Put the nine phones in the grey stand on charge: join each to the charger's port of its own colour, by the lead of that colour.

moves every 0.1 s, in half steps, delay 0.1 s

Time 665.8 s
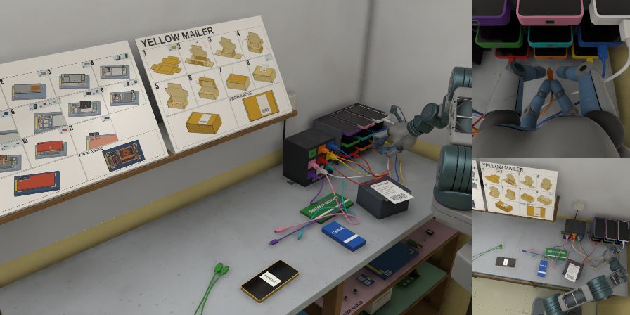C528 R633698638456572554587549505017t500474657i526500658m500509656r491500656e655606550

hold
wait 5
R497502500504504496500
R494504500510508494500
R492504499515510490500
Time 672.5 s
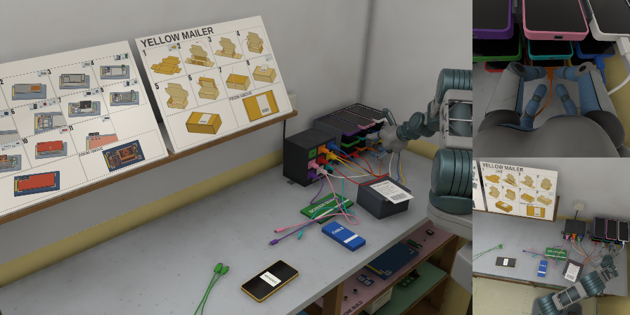C528 R629698642468565568591542503032t500475657i525500658m500525657r474500657e646606547

R523486472
R518490481
R506496495497500500500
hold
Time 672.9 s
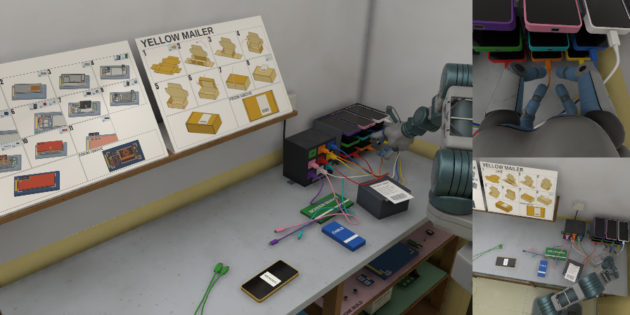C528 R633695637470569566592539501032t500475657i525500658m500525657r474500657e647602543

R500500500
R502496496
R506478492
R508456485500498500500
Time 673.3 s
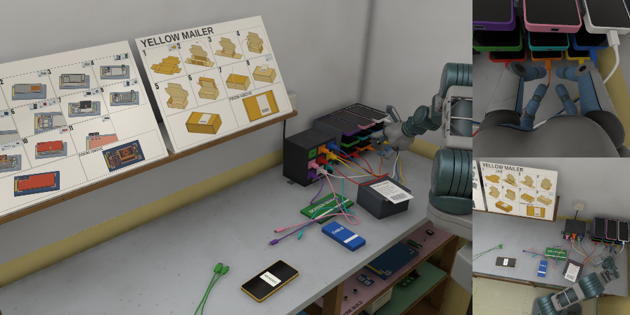C528 R633695637470570565592539501032t500475657i525500658m500525657r474500657e647601543

R506434468499492501500
R499424453495486507500
R492418440492480509500
R486418430490474509500
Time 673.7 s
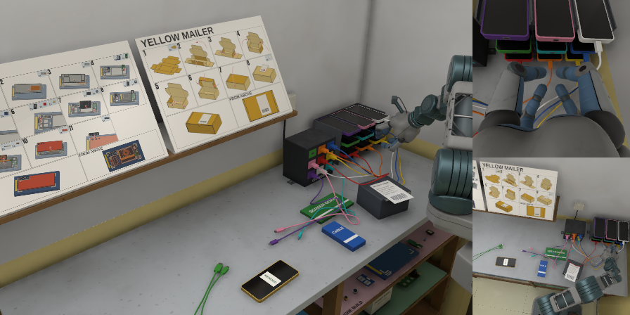C528 R634683631466570563591540505032t500475657i525500658m500525657r474500657e647594535

R478422424488470508500
R472432423488468508500
R462450424490464506500
R455466428494464505500
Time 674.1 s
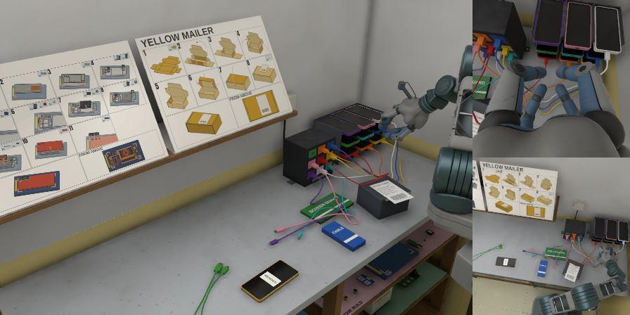C528 R629666615451572549587546520032t500475657i525500658m500525657r474500657e649585525

R449484430496464504500
R445494431497464503500
R443500433499464501500
R442500434500464500500
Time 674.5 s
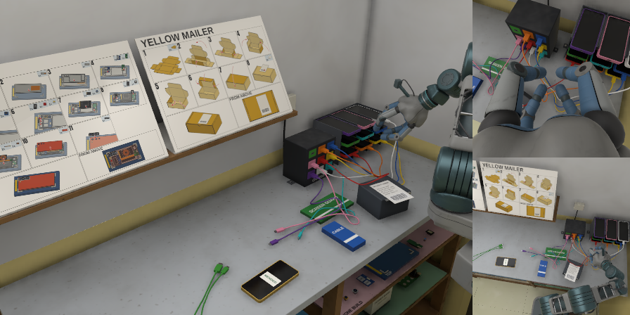C528 R618662599439572533578549539032t500475657i525500658m500525657r474500657e647583521

R442500434499464499500
R442500434497464500500
R442502434499464501500
R443502436499464501500
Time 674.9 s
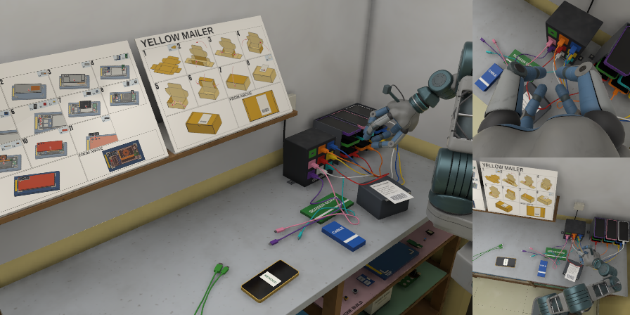C528 R605662585433572516565549558032t500475657i525500658m500525657r474500657e644582519

R442502434500464500500
R442504437500466500500
R441508440500466500500
R441514443499466501500
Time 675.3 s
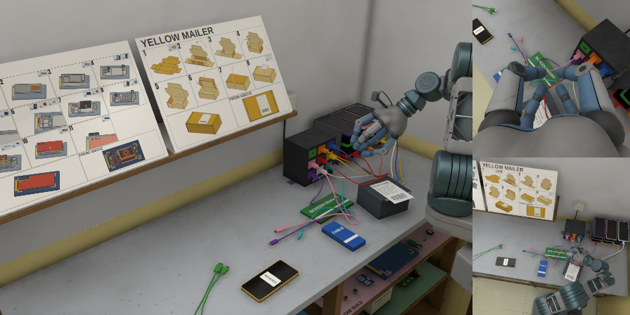C528 R593662570431572498548548573032t500475657i525500658m500525657r474500657e639582517

R441522445497464500500
R441528448499464499500
R441534451500466500500
R440538454500466500500
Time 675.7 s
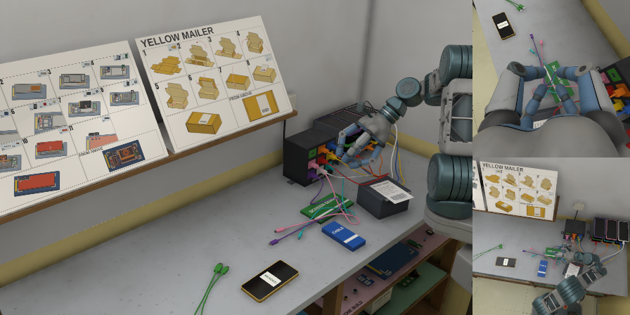C528 R580667558434572479528549583032t500475657i525500658m500525657r474500657e633584520

R439538455500466500500
R439540455500466500500
R440540454500466500500
R440540454500468500500
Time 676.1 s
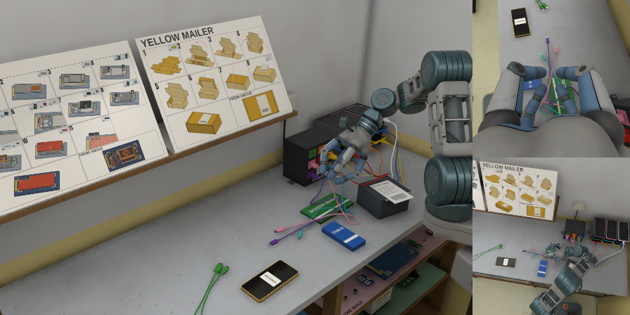C528 R567675548441572463506549587032t500475657i525500658m500525657r474500657e625588525

R444546458501470501500
R451552463501472501500
R463556474500478500500
R473556481500484500500
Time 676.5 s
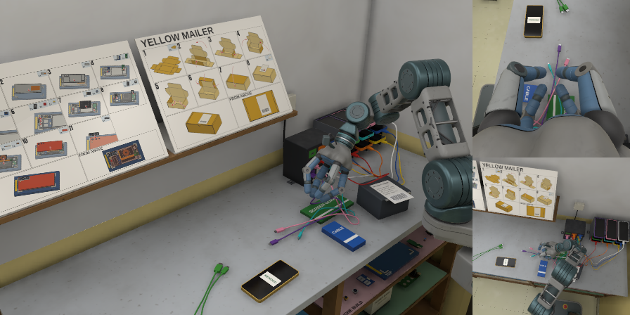C528 R556685538451572451485549586032t500475657i525500658m500525657r474500657e615596530

R481548487500490500500
R488538492500492500500
R493524495
R497514497
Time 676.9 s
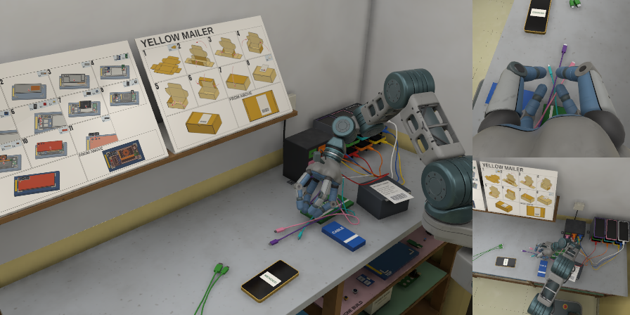C528 R551696535456572446477550584032t500475657i525500658m500525657r474500657e609603534

R499506499503500500500
hold
R500500500500500500500
hold
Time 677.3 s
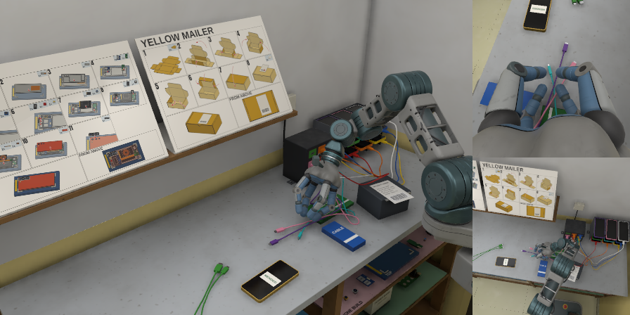C528 R551698535457572446476549584032t500475657i525500658m500525657r474500657e608604534

hold
hold
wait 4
R493504483500494500500
R485510465500488500500
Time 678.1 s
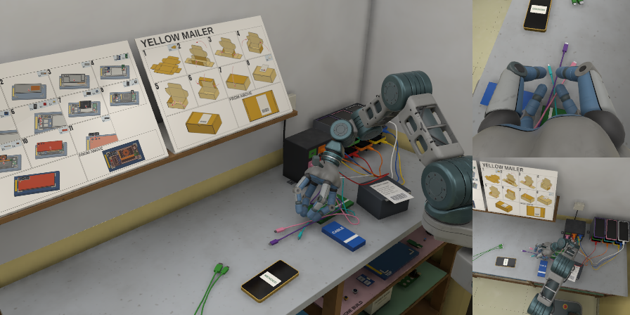C528 R551698535457572446476549584032t500475657i525500658m500525657r474500657e608604534

R478514450500484500500
R478516450500482500500
R485518462500486500500
R494518476500492500500
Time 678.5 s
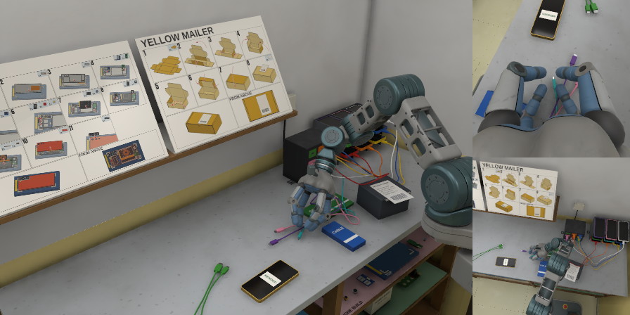C528 R547701525464572441466549580032t500475657i525500658m500525657r474500657e603605532

R502514487
R507510493
R512506495
R514502495
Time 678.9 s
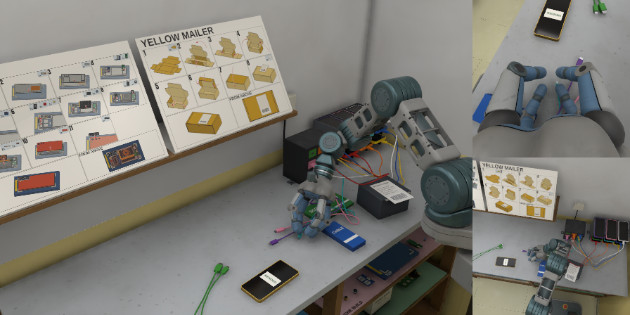C528 R547704522465572440465549580031t500475657i525500658m500525657r474500657e601607531

R515504492
R513502494m500502501
R508490503
R505478517m500501500
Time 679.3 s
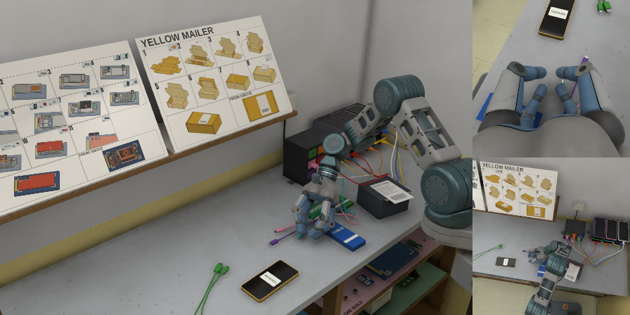C528 R550704521465572440465549580032t500475657i525500658m500525657r474500657e602605530

R505480536
R508488552
R511496555
R510498547
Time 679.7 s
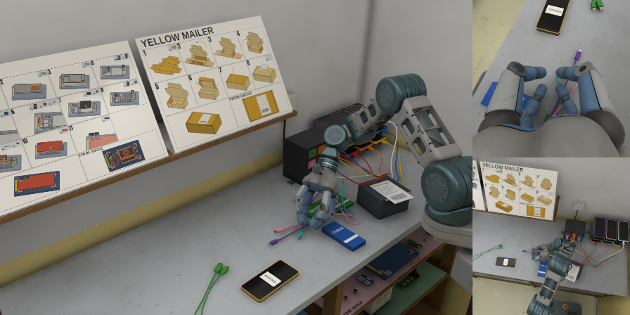C528 R552700529465572440465549580032t500475657i525500658m500526657r474500657e605606533

R505498530
R503498519
hold
hold
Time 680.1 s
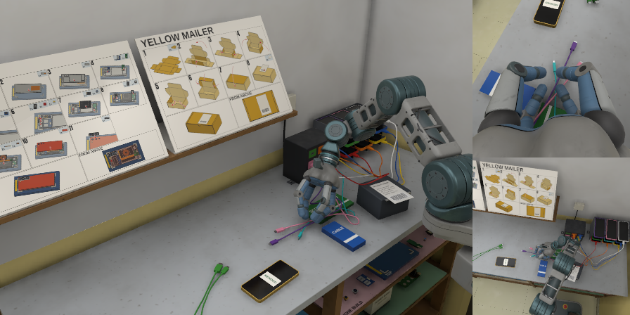C528 R553700536465572440465549580032t500475657i525500658m500526657r474500657e607609538

hold
R491502478
R483504459
R475504447
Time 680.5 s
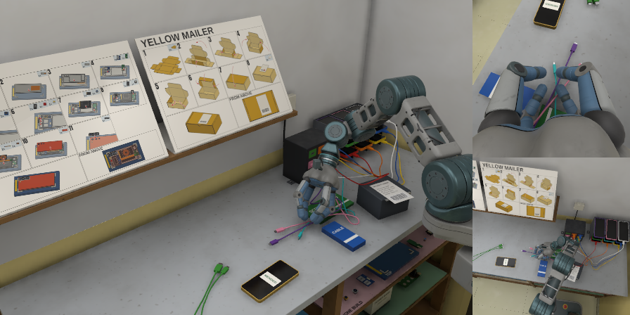C528 R552700533465572440465549580032t500475657i525500658m500526657r474500657e606608538

R478504450
R485510462
R490514477
R495516488
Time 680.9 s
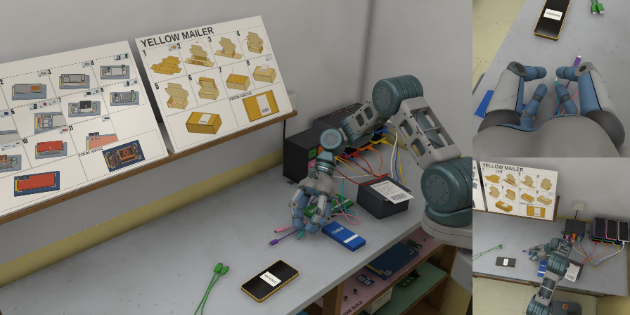C528 R547702523465572440465549580032t500475657i525500658m500526657r474500657e602606532

R499512496
R501506499
hold
Rm500502502
Rm500503502
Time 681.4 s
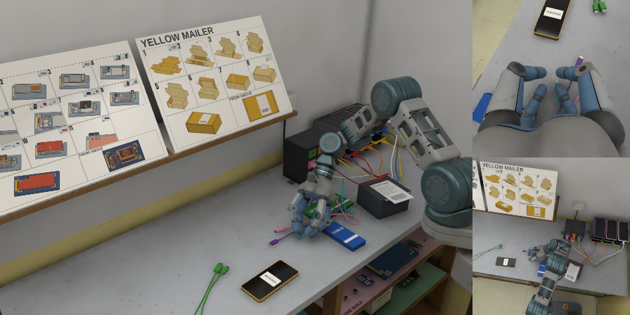C528 R547704523465572440465549580030t500475657i525500658m500523656r474500657e601607531

Rm500504502
Rm500505502
hold
Rm500506502
Rm500506503
R504502499
R507502496m500507503
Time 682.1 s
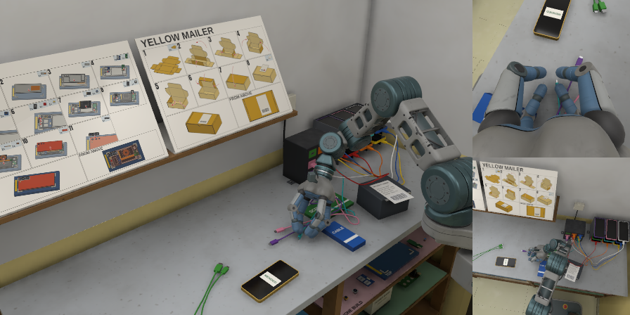C528 R547704523465572440465549580030t500475657i525500658m500523657r474500657e601607531

R509502495
R509502495m500508503
R512504495m500508503
R512506495
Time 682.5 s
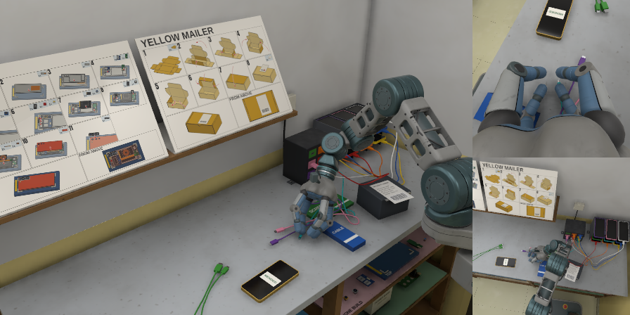C528 R549704522465572440465549580030t500475657i525500658m500524657r474500657e602606531

R509508495m500508502
R507508496m500508502
R506506498m500509502
R504506499
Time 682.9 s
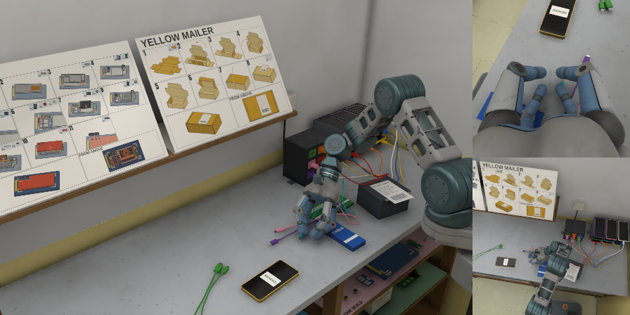C528 R551705521465572440465549580031t500475657i525500658m500524657r474500657e603605530

R501504499
hold
hold
hold
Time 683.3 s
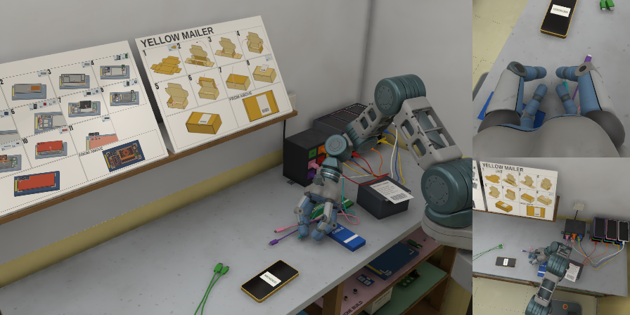C528 R551705521465572440465549580033t500475657i525500658m500526658r474500657e603605530

R499492499503500497500
R499484499509500495500
R489482502518500490500
R477488510524500484500m500496499
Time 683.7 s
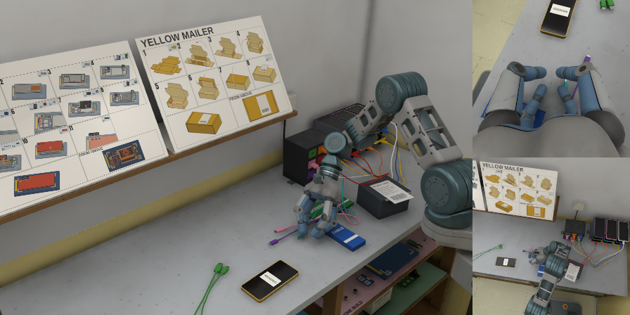C528 R551703521466576444466546582038t500475657i525500658m500532659r474500657e603603528

R468494512524500484500m500494498
R468502512523500487500m500494498
R480512510516500491500m500496499
R491520505509500495500
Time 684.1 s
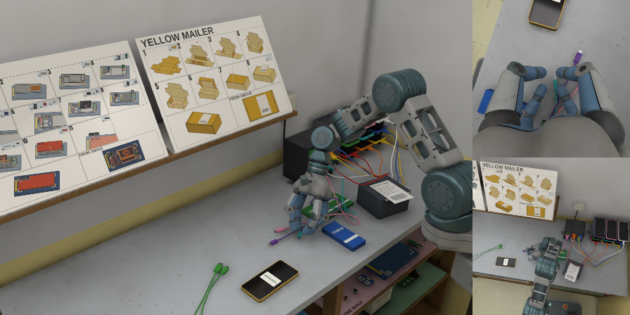C528 R545703524475587457470535589033t500475657i525500658m500527658r474500657e598598518

R500522503
R504518499
R510510496
R513504494
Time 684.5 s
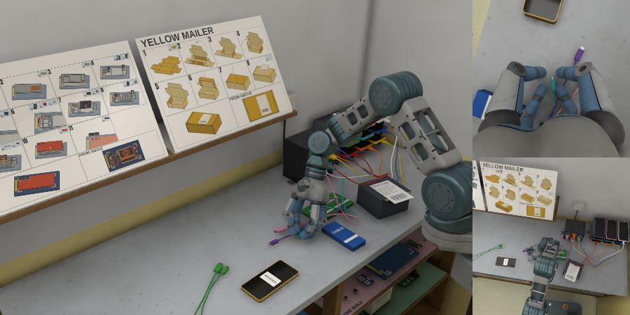C528 R545707524476588459471534590032t500475657i525500658m500525657r475500657e595599517

R516502491
R515500490
R509496495m500501500
R501492501499500501500
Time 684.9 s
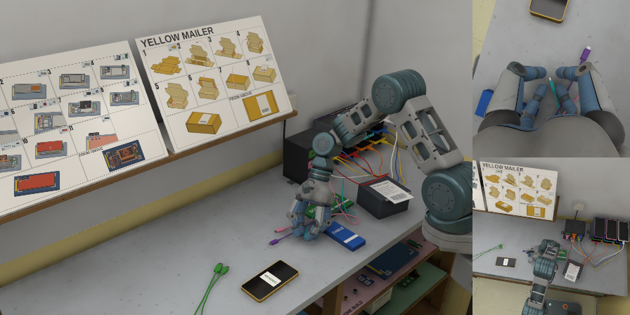C528 R548707522476588459471533590031t500475657i525500658m500525657r475500657e597598516

R499480511490500506500
R503470521481500512500
R511468536477500513500
R516474542477500513500
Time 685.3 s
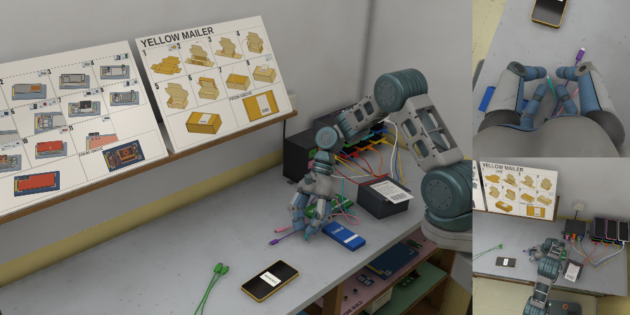C528 R549702525471583452469539586032t500475657i525500658m500526657r475500657e599598520

R517480541479500513500
R515486535484500509500
R510492523490500506500
R505496512494500505500
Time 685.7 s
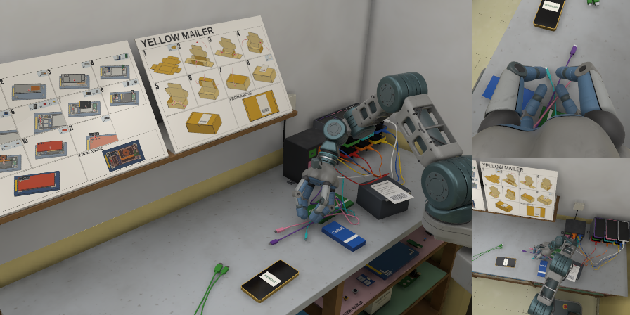C528 R552698533466574442466548581032t500475657i525500658m500526657r475500657e605605534

R501498504497500503500
hold
hold
hold
hold
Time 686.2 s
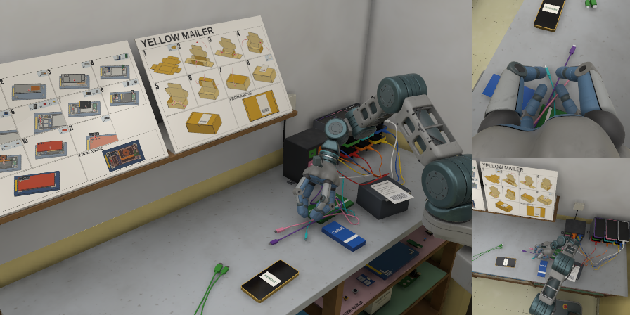C528 R552698534464572440465549580032t500475657i525500658m500526657r475500657e607607537

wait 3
R484506485501496499500
R466512471501492499500
R457514463503492497500
R460516466504492499500
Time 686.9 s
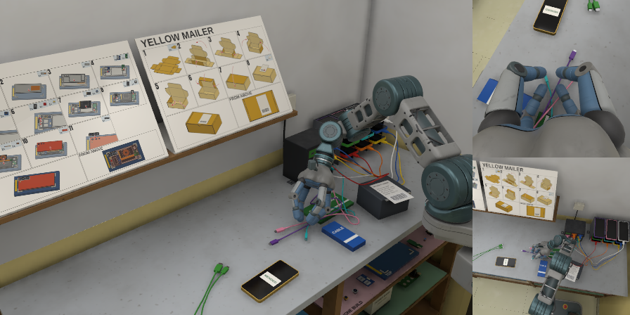C528 R547699530467573439463549579032t500475657i525500658m500526657r475500657e603608536

R472518474504494499500
R484520485
R492518494
R499514499
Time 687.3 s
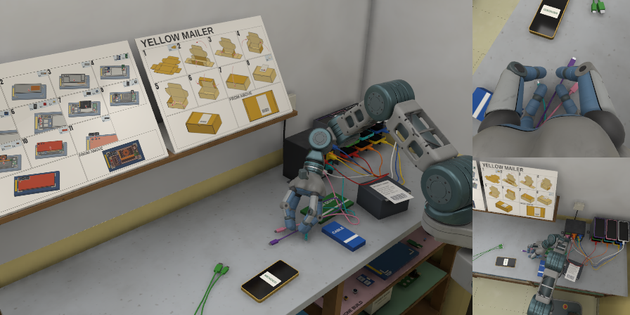C528 R542703525470574440460548579032t500475657i525500658m500526657r475500657e598609532

R500508500
hold
Rr498500501
hold
Rr497500501
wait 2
R504500499r496500501
R509498498r496500502
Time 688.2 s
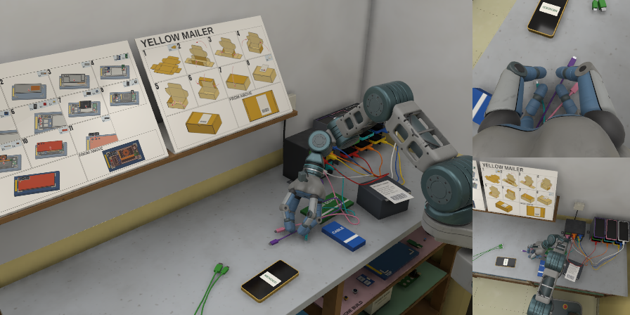C528 R542705525470574440461547579032t500475657i525500658m500526657r476500657e597610533

R510498499
R510498499r496500502
R510500499
R510500496500498500500
